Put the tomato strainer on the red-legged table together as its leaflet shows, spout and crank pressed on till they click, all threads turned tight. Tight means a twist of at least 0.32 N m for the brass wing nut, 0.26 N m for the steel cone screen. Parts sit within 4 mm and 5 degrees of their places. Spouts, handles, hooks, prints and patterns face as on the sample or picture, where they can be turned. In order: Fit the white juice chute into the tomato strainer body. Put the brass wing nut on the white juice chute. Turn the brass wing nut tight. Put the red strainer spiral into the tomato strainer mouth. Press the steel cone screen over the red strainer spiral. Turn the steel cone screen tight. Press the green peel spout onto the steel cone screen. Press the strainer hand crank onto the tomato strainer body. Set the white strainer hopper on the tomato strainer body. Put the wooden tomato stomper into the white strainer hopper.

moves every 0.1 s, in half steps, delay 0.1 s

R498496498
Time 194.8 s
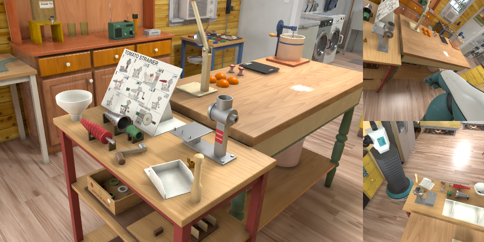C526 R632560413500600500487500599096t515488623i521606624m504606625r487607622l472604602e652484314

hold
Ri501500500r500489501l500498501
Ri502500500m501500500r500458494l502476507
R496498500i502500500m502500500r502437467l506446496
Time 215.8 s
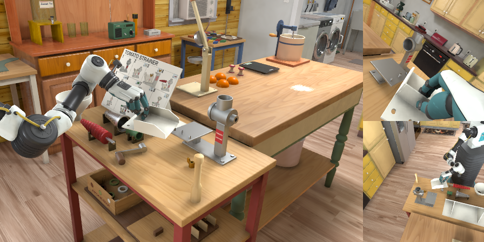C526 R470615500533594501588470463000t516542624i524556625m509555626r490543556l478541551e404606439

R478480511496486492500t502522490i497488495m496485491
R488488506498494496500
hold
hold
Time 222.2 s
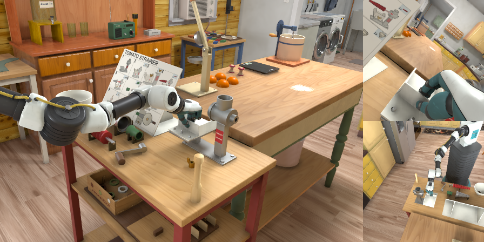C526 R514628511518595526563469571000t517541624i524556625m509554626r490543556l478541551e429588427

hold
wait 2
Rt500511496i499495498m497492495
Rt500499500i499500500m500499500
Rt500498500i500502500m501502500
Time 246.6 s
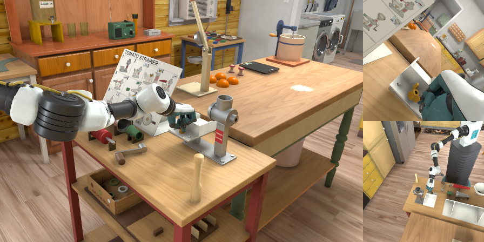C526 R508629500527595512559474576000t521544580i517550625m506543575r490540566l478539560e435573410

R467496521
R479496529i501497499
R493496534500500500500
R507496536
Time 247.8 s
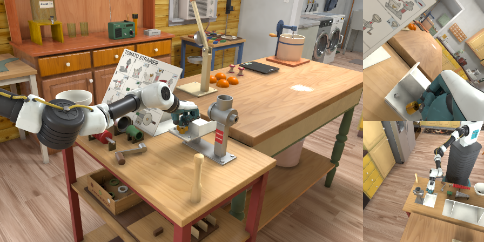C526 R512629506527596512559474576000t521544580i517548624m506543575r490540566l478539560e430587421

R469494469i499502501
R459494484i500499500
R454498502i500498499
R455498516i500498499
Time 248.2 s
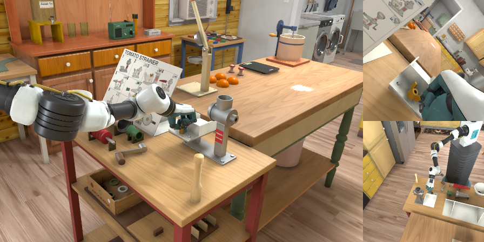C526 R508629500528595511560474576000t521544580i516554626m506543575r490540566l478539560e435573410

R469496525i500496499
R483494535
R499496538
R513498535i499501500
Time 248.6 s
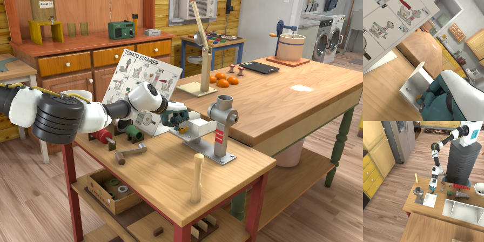C526 R503629505527595512560474576000t521544580i517547624m506543575r490540566l478539560e433579411

R525498523
R532498509i499503501
R532498493i498507503
R531498479
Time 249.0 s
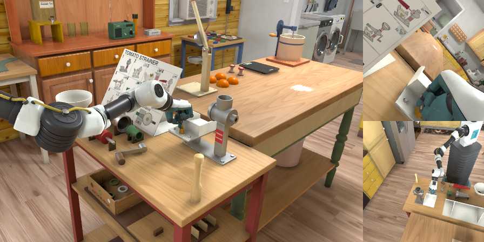C526 R507629510527596512559474576000t521544580i518543623m506543575r490540566l478539560e429589423

R521498465i499506502
R508496456i499504501
R492494456
R477494463
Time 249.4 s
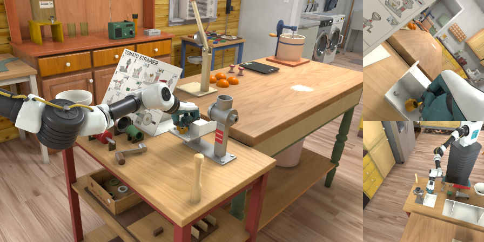C526 R512629505527596512559474576000t521544580i517550625m506543575r490540566l478539560e431586420

R465494477
R456496492
R454498506
R461498521i500499500
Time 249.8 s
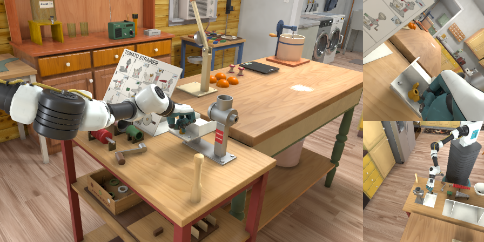C526 R507629500528595511560474576000t521544580i517550625m506543575r490540566l478539560e435573410

R475496529
R489496538i500499500
R505496536
R517498531
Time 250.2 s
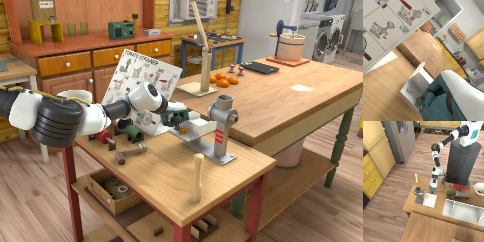C526 R503629505527596512560474576000t521544580i517547624m506543575r490540566l478539560e432582413

R527498519i499503501
R534498505i499503501
R532498489i499504501
R527496473i499506502
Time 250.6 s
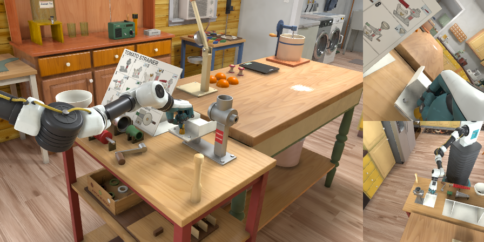C526 R508629510527596512559474576000t521544580i518544623m506543575r490540566l478539560e429590424

R515496463
R504496458i499505502
R491494462
R483494471
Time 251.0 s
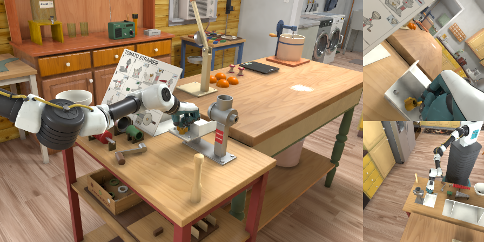C526 R512630504527596512559474576000t521544580i517552626m506543575r490540566l478539560e431586419

R479496483
R480496491i500498499
R484496495i500497499
R490496498i500496499
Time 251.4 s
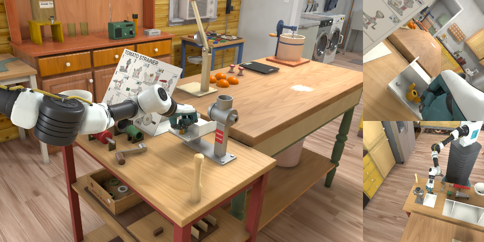C526 R510629501527595512560474576000t521544580i516553626m506543575r490540566l478539560e434579412

Ri500497499
Ri500496499
hold
R494496498500502500500i500496499
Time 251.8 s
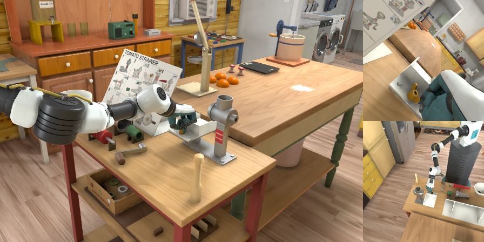C526 R509629501527596512560474576000t521544580i517550625m506543575r490540566l478539560e434578411

R492496498500510500500i500496499
R488496496500516500500
R486496497500516500500
R486498497500516500500i501496499
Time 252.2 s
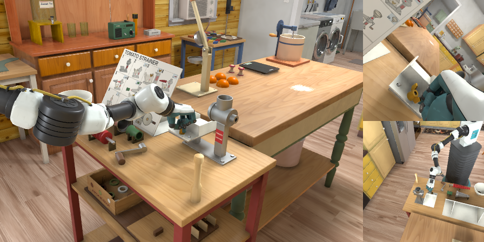C526 R509629500528596510564474572000t521544580i517549625m506543575r490540566l478539560e433579412

R486498497500518500500
R486498499500518500500i501495498
R486498501500518500500i501493498
R486498501500518500500i501493498
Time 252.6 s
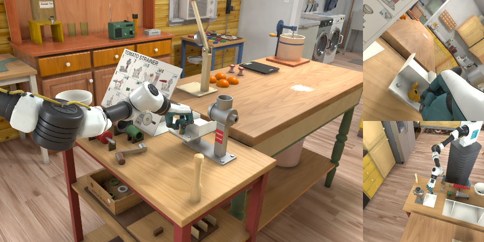C526 R508630500529596506573474563000t521544580i517551626m506543575r490540566l478539560e432583413

R486498503500516500500i501490497
R486500503500516500500i501491497
R486500503500516500500i501490497
R486500505500516500500
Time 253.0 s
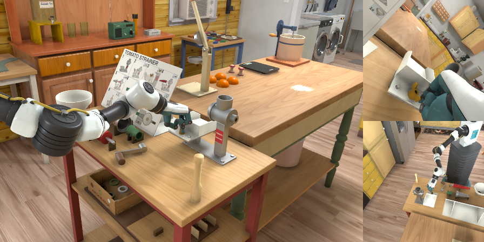C526 R507630500529596502580474553000t521544580i516552626m506543575r490540566l478539560e430588416

R484500505500516500500i502489496
R484500507500518500500i502488496
R484502507500518500500i502487496
R482502509500516500500i502487495
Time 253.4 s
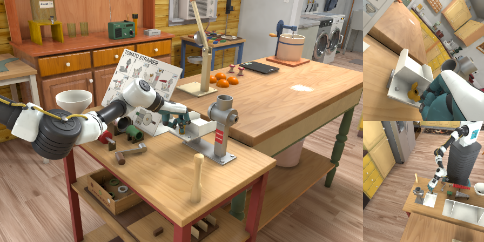C526 R506629500530595498587474542000t521544580i516552626m506543575r490540566l478539560e427594421

R482502509502516500500i502486495
R484502509502512500500i502487495
R486502509500506500500i503483494
R488502510i503482493
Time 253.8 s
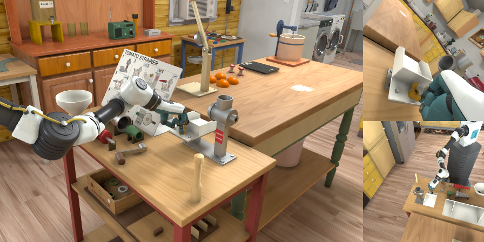C526 R505630500530595495591473531000t521544580i516554626m506543575r490540566l478539560e424598427

Ri503481493
Ri503483494
R490502508i501483493
R494502506i500482492
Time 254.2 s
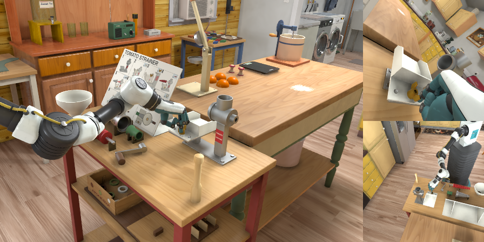C526 R505630500530595494591473530000t521544580i520551626m506543575r490540566l478539560e423598428

R496494504
R494480504i497486493
R498468508
R499462520i502488495
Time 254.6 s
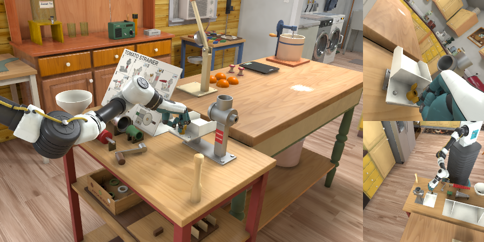C526 R506629500529595495591474531000t521544580i519543623m506543575r490540566l478539560e424597427

R499474528
R499500524i499500500
R501518514i499506502
R502520504i499507503
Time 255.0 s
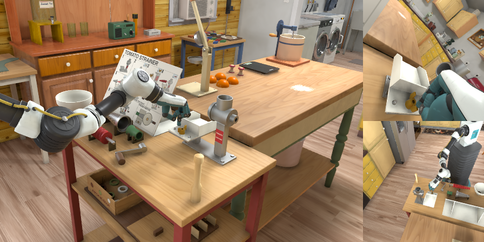C526 R506625505529595495591474531000t521542581i519540622m506543575r490540566l478539560e422597434

Ri499506502
R496488498
R496474496500496500500i500502501
R498472494500486500500
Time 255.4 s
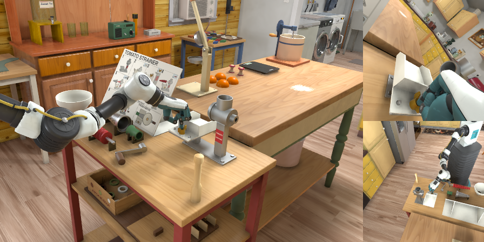C526 R507627505529595495591474531000t521544580i518546624m506543575r490540566l478539560e421598436

R500480488500476500500
R499488484500468500500i499501500
R499494482500464500500
R499494482502462500500
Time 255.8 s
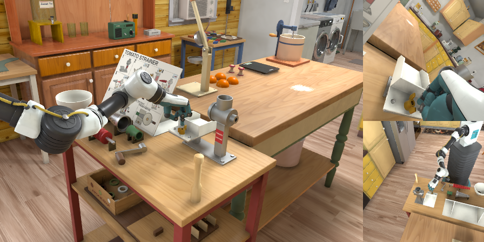C526 R507624504530595499585474545000t521544580i518547624m506543575r490540566l478539560e427593425

R499494484502462502500
R501496484500462502500i500499500
R498502488500468500500i500500501
R496514492500480500500
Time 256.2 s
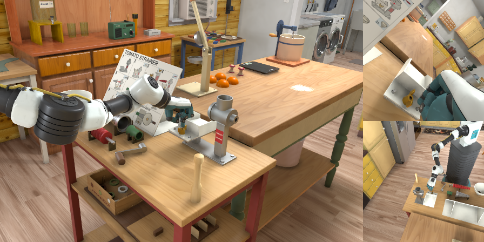C526 R508624501529596508569474567000t521544580i517548624m506543575r490540566l478539560e434576412

R496524494500490502500
R496524496
R494514500500500500500
R488504502500508498500
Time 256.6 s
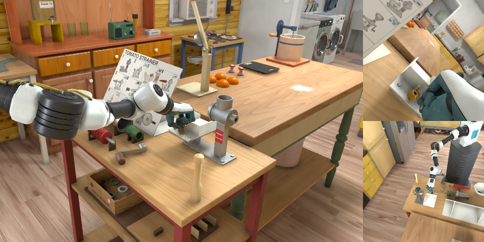C526 R508629500527596510562474574000t521544580i517547624m506543575r490540566l478539560e434576411

R484498503500516498500
R482496507500522500500
R480496511500522500500
R481496513500518500500
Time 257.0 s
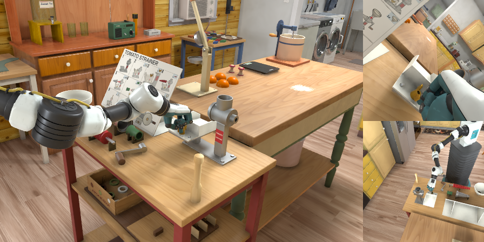C526 R506630501529596507570474567000t521544580i517548624m506543575r490540566l478539560e432582412

R483496513502514500500
hold
hold
hold
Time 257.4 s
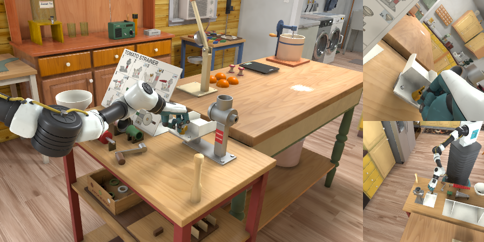C526 R505630502529596505576474559000t521544580i517549625m506543575r490540566l478539560e430588415

R490496510500506500500
R490496512500514500500
R489496514500522500500
R487496516500526500500
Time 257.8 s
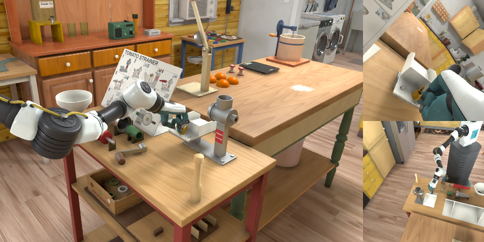C526 R504630502529596502581474553000t521544580i517549625m506543575r490540566l478539560e429590417

R487496518500528500500i500499500
R489496518502528500500
R489496518502522498500i500498499
R489496518500516498500
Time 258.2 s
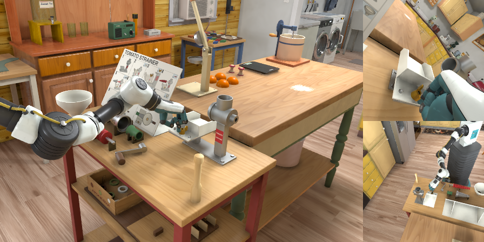C526 R504630502529596496590474535000t521544580i517549625m506543575r490540566l478539560e424598427

R491496518500508500500i501497499
hold
hold
R493496514
R494496510
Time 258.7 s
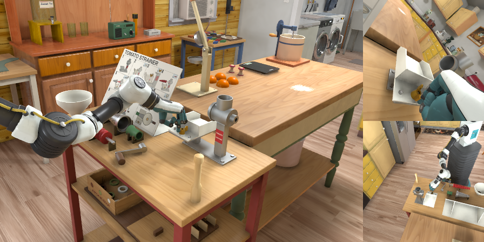C526 R503630502529595494592474529000t521544580i517549625m506543575r490540566l478539560e421600431

R494494504i501496499
R494490498
R488476498
R480460499
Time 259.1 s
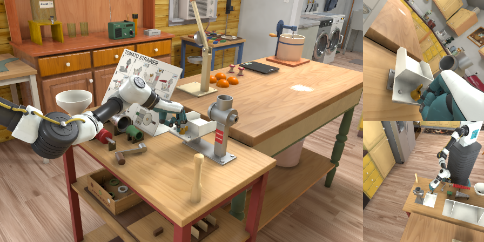C526 R503630502529596494592474530000t521544580i517549625m506543575r490540566l478539560e423599429

R476446499i500498499
R476442497
R478446499i500501500
R480452499
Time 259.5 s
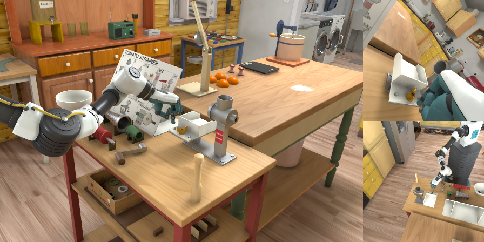C526 R499620502529595495592474530000t521544580i518544623m506543575r490540566l478539560e426594425

R484462499
R488474500
hold
hold
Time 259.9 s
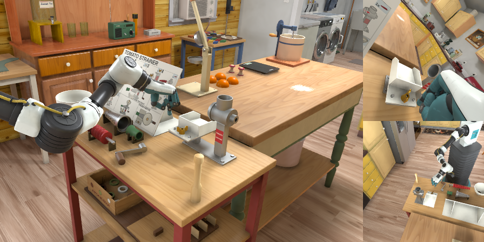C526 R496613502529596495592474530000t521543580i518544623m506543575r490540566l478539560e428591423

R498496500
hold
Ri499505502
Rt500501507i498513504m500500504r500500501
Rt498494527i498531506m499502520r500499513l500498505
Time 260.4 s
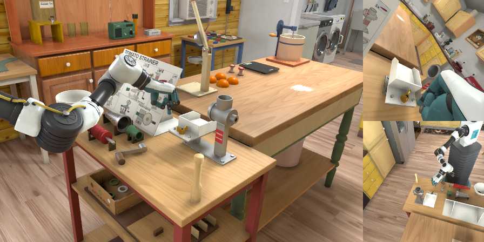C526 R496612502529596494592474530000t521543580i518545624m506543575r490540566l478539560e428591423

Rt496470542i501546502m498522541r499507537l500501527
Rt495447534i503544498m498555544r498544553l497525546
Rt496453516i505528497m499553528r498561541l493560538
Rt498472500i503517496m500538508r499551516l493560516
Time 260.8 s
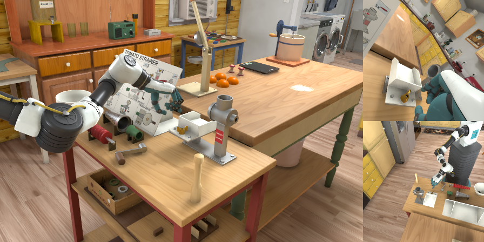C526 R496612502529596494592474530045t517517623i518589628m504565617r489549606l477540589e428591424

Rt499490498m500517500r500524500l498536497
Rr500513498l501513494
Rl501507496
R492498500t500514501i500489501m500489499r500491499l501490504
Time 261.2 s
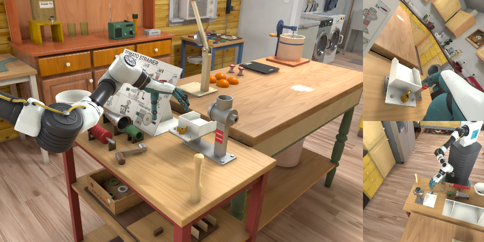C526 R496612502529596494592474530096t515489623i521606624m504605626r488602623l472598606e428591424

R478500505502496500500t500516501r500489499
R456506512504492498500t500514501i500487501m500489500r500490499l500489504
R429512521504488498500t500512500i500489500m500488500r500489500l500495501
R407520527504484500500t500506500i500489500m500488500r500488500l500497500
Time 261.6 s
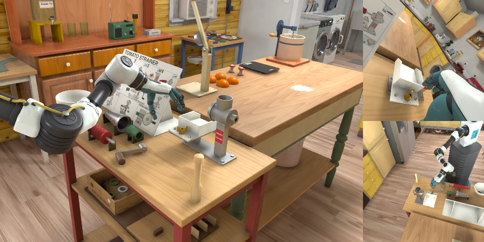C526 R492613503530595497591473532075t515504624i521594626m504594625r488594621l473588609e428591421

R397522530506482500500t500505500i500492500m500494500r500495500l500497499
R395524532506482498500t500503500m500495500r500496500
R397524532506482498500t500503500i500499500m500499500
R397524534506480500500t501513499i500495500m500496500
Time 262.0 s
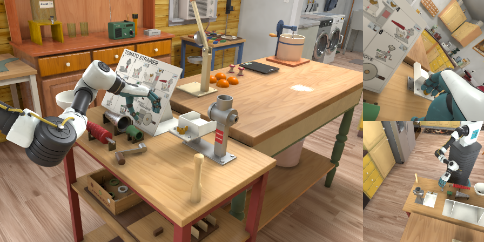C526 R471618510531595504586470542057t515511625i521582626m504584625r488585622l473584609e423600419

R397522534506480500500t500503500i500498500m500499500
R397522532506482498500t500498500i501500500
R395524532506482498500
R395524532504480498500t500496500
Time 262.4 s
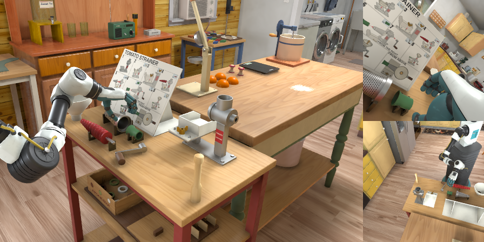C526 R449624517530594513579468552049t515516624i521580626m504581625r488582622l473584609e407616423

R397522532506480498500i500501500
R399524532506482500500
R403522530506482500500
R415518527504484500500
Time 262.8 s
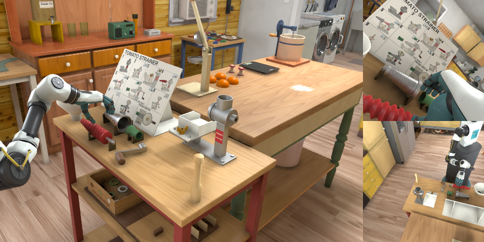C526 R428629524529593520571464561054t515513624i521581626m504581625r488582622l473584609e384629428

R439512518504490498500
R466506511502494500500
hold
R496498500
